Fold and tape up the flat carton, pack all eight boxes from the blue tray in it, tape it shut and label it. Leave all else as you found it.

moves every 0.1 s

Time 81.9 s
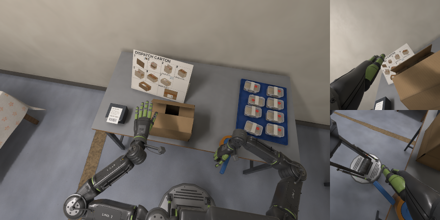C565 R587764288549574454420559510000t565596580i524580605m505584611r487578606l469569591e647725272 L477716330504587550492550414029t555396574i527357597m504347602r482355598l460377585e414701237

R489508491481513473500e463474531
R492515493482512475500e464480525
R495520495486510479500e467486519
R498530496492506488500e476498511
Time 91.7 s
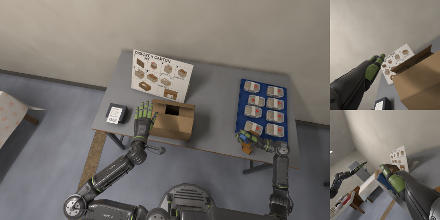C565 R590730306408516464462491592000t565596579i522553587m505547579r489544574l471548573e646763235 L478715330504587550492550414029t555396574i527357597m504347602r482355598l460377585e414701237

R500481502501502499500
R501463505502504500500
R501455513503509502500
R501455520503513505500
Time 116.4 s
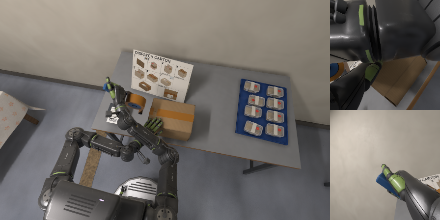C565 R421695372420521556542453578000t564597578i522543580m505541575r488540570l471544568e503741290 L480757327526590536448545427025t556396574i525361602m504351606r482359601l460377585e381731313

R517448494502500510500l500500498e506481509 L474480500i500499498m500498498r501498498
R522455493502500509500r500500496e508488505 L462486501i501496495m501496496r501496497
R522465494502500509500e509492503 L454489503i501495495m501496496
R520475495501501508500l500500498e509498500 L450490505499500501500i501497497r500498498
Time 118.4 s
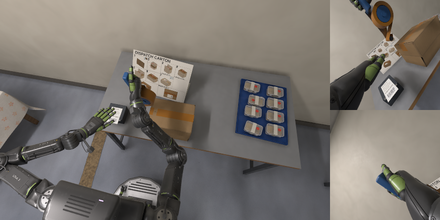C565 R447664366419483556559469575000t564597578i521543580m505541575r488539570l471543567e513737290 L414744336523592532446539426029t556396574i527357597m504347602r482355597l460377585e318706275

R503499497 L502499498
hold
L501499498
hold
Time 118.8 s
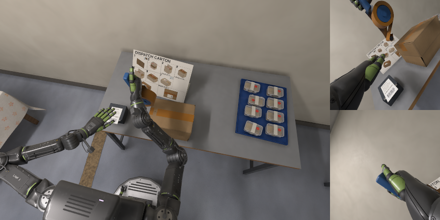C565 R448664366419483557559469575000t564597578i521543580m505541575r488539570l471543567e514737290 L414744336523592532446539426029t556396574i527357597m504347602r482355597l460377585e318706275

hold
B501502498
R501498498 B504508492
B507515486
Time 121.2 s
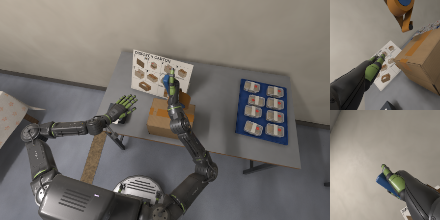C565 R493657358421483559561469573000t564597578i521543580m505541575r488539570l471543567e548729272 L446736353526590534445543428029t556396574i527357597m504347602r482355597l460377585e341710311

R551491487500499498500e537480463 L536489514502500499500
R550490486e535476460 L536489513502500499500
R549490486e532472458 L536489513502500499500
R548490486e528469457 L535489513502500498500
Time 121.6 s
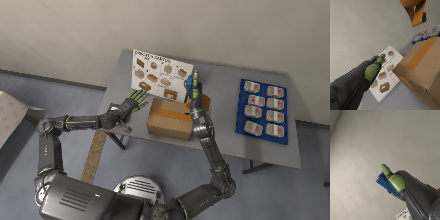C565 R516654353421483558561468573000t564597578i521543580m505541575r488539570l471543567e563720256 L463731360527589536446545429029t556396574i527357597m504347602r482355597l460377585e357709319

R547494488499500499500e523467458 L533491511502500498500
R541498489500500501500e516473464 L527495507502503499500
R532503491500500503500e511480468 L521498504501507499500
R526506492500500504500e509476473 L517501502500509499500
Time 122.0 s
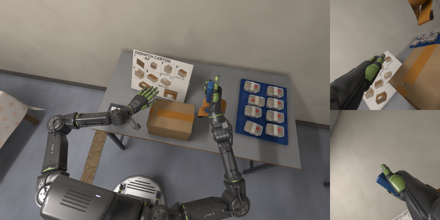C565 R534655349421479558562471573000t564597578i521543580m505541575r488539570l471543567e570709239 L475730362530588535442547434029t556396574i527357597m504347602r482355597l460377585e368708322

R525507493501500505500 L515502500500509500500
R525510493501500506500 L514504497500510500500
R522513492501499506500 L514505496500511500500
R526513491501499506500 L517506496500513500500
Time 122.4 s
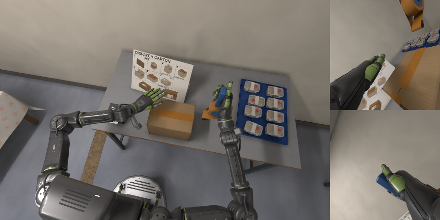C565 R546659346424469558565476572000t564597578i521543580m505541575r488539570l471543567e572701229 L482733362535589530431546444029t556396574i527357597m504347602r482355597l460377585e371708323

R533519491501500509500 L521507495500517500500
R531517492502500509500 L519506496500515500500
R515509496 L509502497500508499500
L501500498
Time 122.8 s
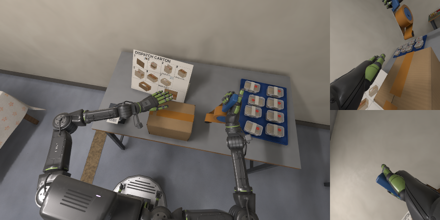C565 R558665344428460557567481572000t564597578i521543580m505541575r488539569l471543567e572702225 L490735360539589523422546456029t556396574i527357597m504347602r482355597l460377585e375706324

hold
R495496498
hold
L499499499
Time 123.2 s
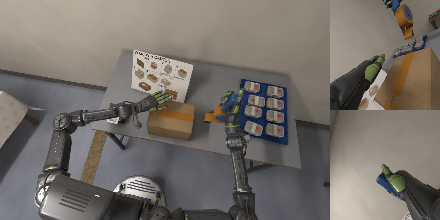C565 R557665343428460557567481572000t564597578i521543580m505541575r488539570l471543567e572702225 L489735360540589523423546456029t556396574i527357597m504347602r482355597l461377585e375706324

R497498500 L498499500
hold
hold
hold
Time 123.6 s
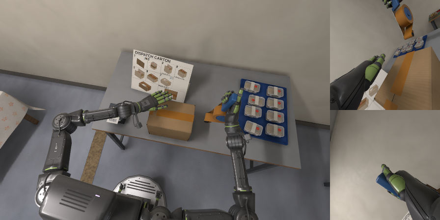C565 R557665344428460557567481572000t564597578i521543580m505541575r488539570l471543567e572702225 L489735360540589523423546456029t556396574i527357597m504347602r482355597l461377585e375706323

hold
hold
Re499505502
R497498499e500510503 Le503502500
Re499512504 Le502500500
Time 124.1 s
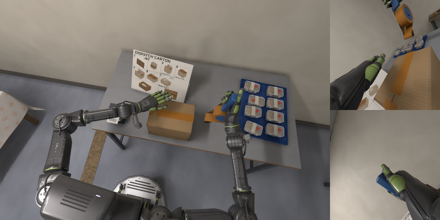C565 R557665344428461557567481572000t564597578i521543580m505541575r488539569l471543567e572704225 L489736360539589523423546456029t556396574i527357597m504347602r482355597l461377585e375707324

hold
Re499510503 Le503499500
Re499513504 L498499499
Re498514504
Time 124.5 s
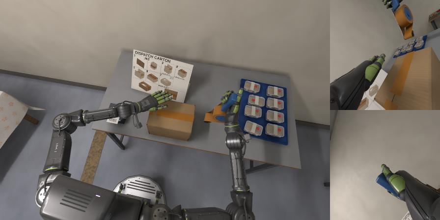C565 R557665344428461557567481572000t564597578i521543580m505541575r488539570l471543567e572709227 L489735360540589523423546456029t556396574i527357597m504347602r482355597l460377585e375707324

hold
R497497498e498511505
Re498513505
hold
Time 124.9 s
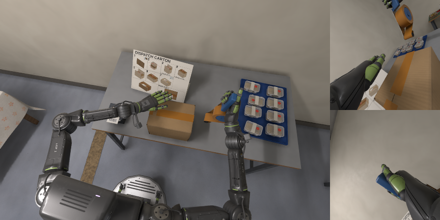C565 R557665344428461557567481572000t564597578i521543580m505541575r488539569l471543567e571714228 L489735360539589523423546456029t556396574i527357597m504347602r482355597l460377585e375706324

Re499506502
hold
Re498509504
hold
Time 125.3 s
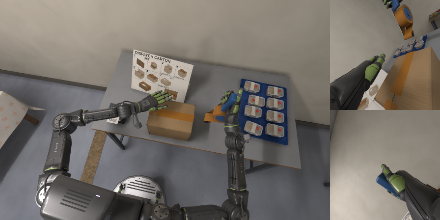C565 R557665344428460557567481572000t564597578i521543580m505541575r488539570l471543567e570718229 L489735360540589523423546456029t556396574i527357597m504347602r482355597l460377585e375706324

hold
Re499503502
hold
hold
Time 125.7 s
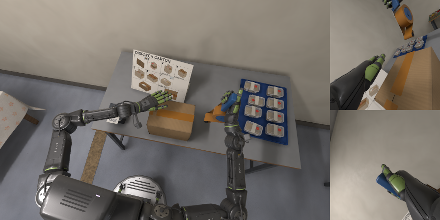C565 R557665344428460557567481572000t564597578i521543580m505541575r488539569l471543567e570719230 L489735360540589523423546456029t556396574i527357597m504347602r482355597l460377585e375706324

hold
R501507503499498500500 L505505505500486501500
R504515507498496501500e499502506 L511509512500471501500
R506520509498495502500e499501507 L515510516500466500500
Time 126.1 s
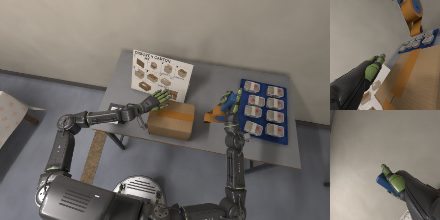C565 R557668345427460555565483574000t564597578i521543580m505541575r488539570l471543567e569720231 L491737363533589530433545441029t556396574i527357597m504347602r482355597l461377585e382711324

R506519508499496502500e499500506 L514509516501466499500
R504520507499497501500i500499496e499501505 L511512510502471500500
R502520504499497501500e499502504 L507515504502478500500
R500520501499498502500e498506501 L501520498501487500500
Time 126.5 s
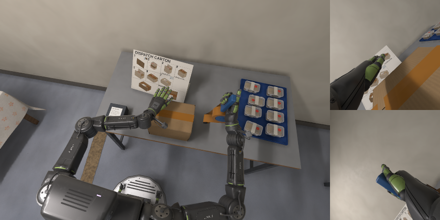C565 R561678349426458552562486578000t564597578i521543580m505541575r488539569l471543567e569722233 L496743369518589542463546419029t556396574i527357597m504347602r482355597l461377585e400716322

R498519499500500502500e498507499 L498522493
R497518499500500501500e497510500 L497522492
R496516499500500501500e497510501 L497521494
R497514499500500501500e497509501 L498520496
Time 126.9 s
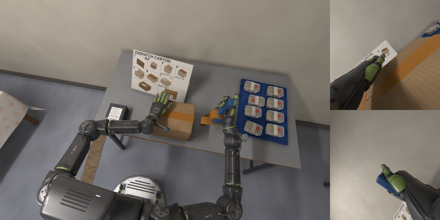C565 R561687349427455551562488578000t564597578i521543580m505541575r488539569l471543567e567726233 L495753367517589543467546418029t556396574i527357597m504347602r482355597l461377585e401722320

R497512499500500501500e497508501 L499518497
R497512499500500501500e497507501 L499518496
R496511499e497507501 L498516496
R497506499e499503501 L498510497
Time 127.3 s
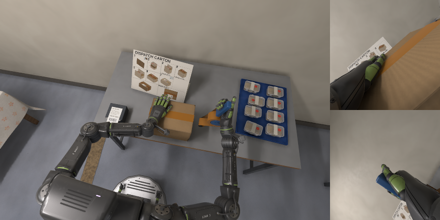C565 R560693349428453551562489578000t564597578i521543580m505541575r488539569l471543567e566730233 L495761366517589543467546418029t555396574i527357597m504347602r482355597l461377585e401726319

Re500501501 L498506498t500500501
hold
R498498500 Lt499500502
Lt500501502
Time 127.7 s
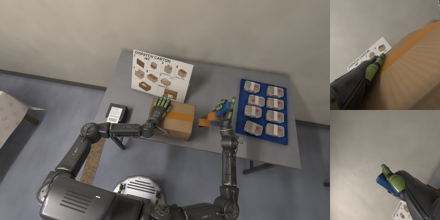C565 R560694349428453551562489578000t564597578i521543580m505541575r488539569l471543567e566731233 L496761365518589543467546418028t555395573i527357597m504347602r482355597l460377585e401726319

Ll500500501
R497497500 Lt502502502
R496497501
hold
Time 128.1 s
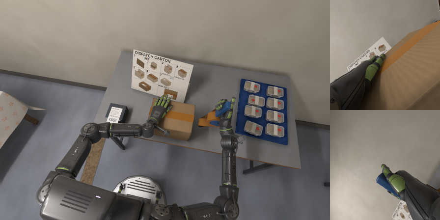C565 R560694349428453551562489578000t564597578i521543580m505541575r488539569l471543567e566731233 L496761365518589543467546418029t556396574i527357597m504347602r482355597l460377585e401726319

Ll500502502
hold
Lt500501502
R500498499500505500500 Ll499500499
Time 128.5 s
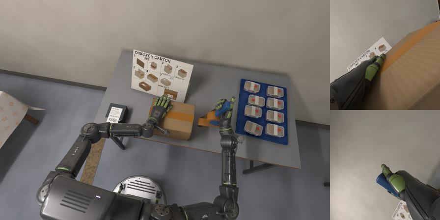C565 R560694350428453551562489578000t564597578i521543580m505541575r488539569l471543567e566731233 L496761365518589543467546418029t556396574i527357597m504347602r482355597l461378586e401726319

R503498497500514500500 Ll499499498
R504498496500521499500 Lt502502502
R506497495500524499500
R507497495500525499500
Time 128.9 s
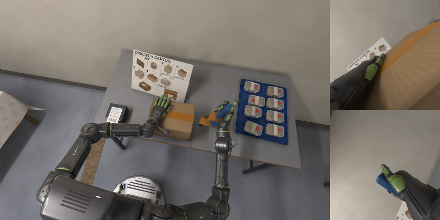C565 R563694349444453569581489558000t564597578i521543580m505541575r488539569l471543567e558746233 L496761365517589543467546418029t556396574i527357597m504347602r482355597l460377584e401726319

R507498495500526499500 Ll500500501
R506498496500521500500
R502498498500511500500
hold
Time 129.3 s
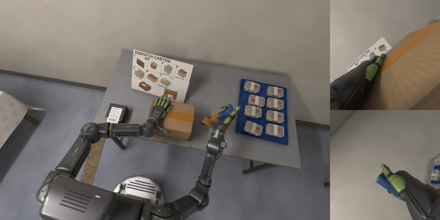C565 R567694348466454582594489533000t564597578i521543580m505541575r488539569l471543567e540762242 L496761365518589543467546418029t557396574i527357597m504347602r482355597l460377585e401726319

Lt500502502
hold
hold
R498497500500500500500 Lt500501502
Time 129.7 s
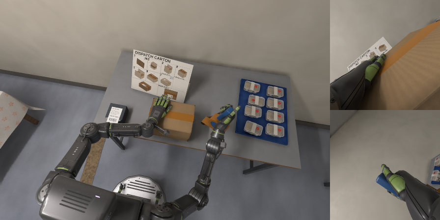C565 R567694348466453582594489533000t564597578i521543580m505541575r488539569l471543567e540763242 L495761366518589543467546418030t556397574i527357597m504347602r482355597l460377585e401726319

R499498499499500500500 Lt498500502
R498497493491500502500 Lt497500502
R496495485482500503500 Lt500501502
R494493481478500504500 Lt500501502
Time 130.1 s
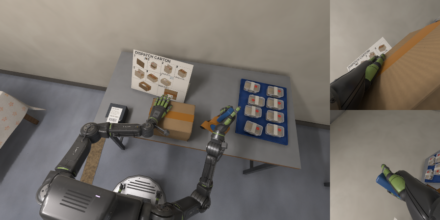C565 R566694345467463587594496534000t564597578i521542580m505541575r488539569l471543567e544760238 L496761365518589543467546418029t555396574i527357597m504347602r482355597l460377585e401726319

R494495482478500504500
R495497489485500502500
R497497497493500500500
hold
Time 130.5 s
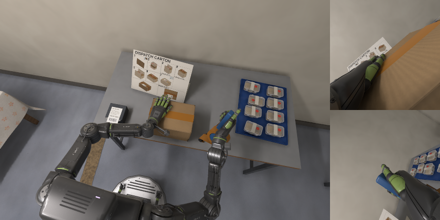C565 R565694340469480593594508533000t564597578i521542580m505541575r488539569l471543567e552753232 L496761365518589543467546418029t555396574i527357597m504347602r482355597l460377585e401726319

Lt501501502
hold
R499498499
R499498499 Lt502502501
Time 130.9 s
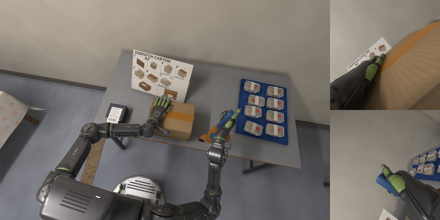C565 R565693340469480593594507533000t564597578i521542580m505541575r488539569l471543567e552753232 L496761365518589543467546418029t555396574i527357597m504347602r482355597l460377585e401726319

R500498499 Lt501502502
hold
Lt500501502
hold
hold
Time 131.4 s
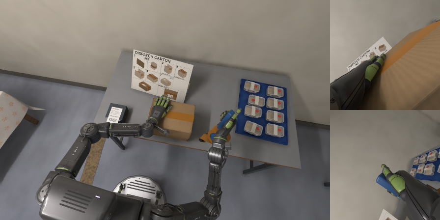C565 R566693340469480593594507533000t564597578i521542580m505541575r488539569l471543567e553753232 L496761365518589543467546418029t556396574i527357597m504347602r482355597l460377585e401726319

R498498499e497502502 Lt499501502
R498498499498500500500e489510510
Re481516518
Re478517521
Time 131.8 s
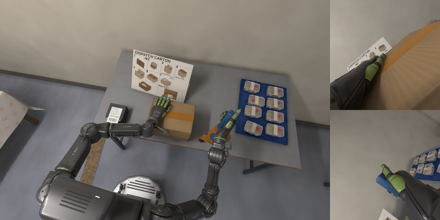C565 R565694340469481593594508533000t564597578i521542580m505541575r488539569l471543567e549756235 L496761365518589543467546418029t556396574i527357597m504347602r482355597l460377585e401726319

Re469521529 Lt499500502
R500499499e461524537
Re445530552
Re463515537 Lt501501502
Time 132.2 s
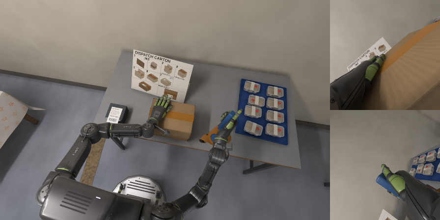C565 R566694340469481593594508533000t564597578i521542579m505541575r488539569l471543567e537763246 L496761365518589543467546418029t555396574i527357597m504347602r482355597l460377585e401726319

Lt500501502
Lt500501502
hold
Lt501502502
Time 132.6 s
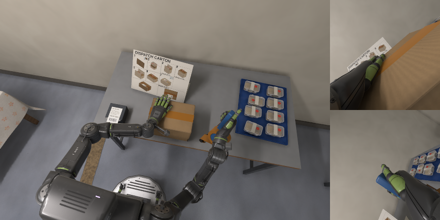C565 R566694340469481593594508533000t564597578i521542579m505541575r488539569l471543567e533764250 L496761365518589543467546418029t555396575i527357597m504347602r482355597l460377585e401726319

hold
R496498503501496500500
R495499508506488500500 Lt500501502
R495500510509483500500 Lt499501502
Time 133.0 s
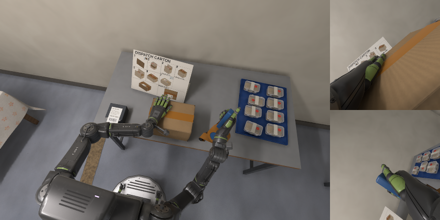C565 R564693342461476589591506541000t564597578i521542579m505541575r488539569l471543567e535764248 L495761365518589543467546418030t557397574i527357597m504347602r482355597l460377585e401726319

R495500511511481501500
R494500511511481501500 Lt499501502
R495501512510482501500e510491502
R496500512510483501500 Lt499501502
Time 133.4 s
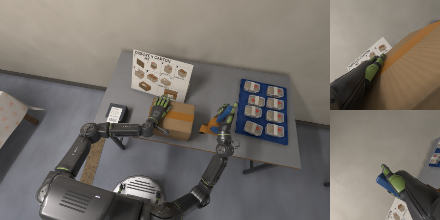C565 R562694346440462570576498565000t564597578i521542580m505541575r488539569l471543567e541760245 L496761365518589543467546418029t556396574i527357597m504347602r482355597l460377585e401726319

R495499512511482501500
R494498508509486500500
R496497503504493500500 Lt498500502
hold
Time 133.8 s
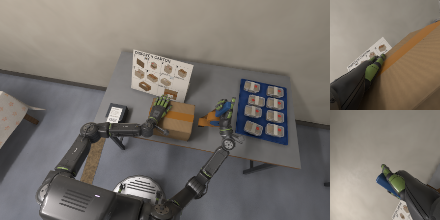C565 R560694350428453551562490578000t564597578i521542580m505541575r488539569l471543567e537758255 L496761366518589543467546418029t556396574i527357597m504347602r482355597l460377585e401726319

R499498498500500499500 Lt499500502
R498498499
Lt498500502
R493497501
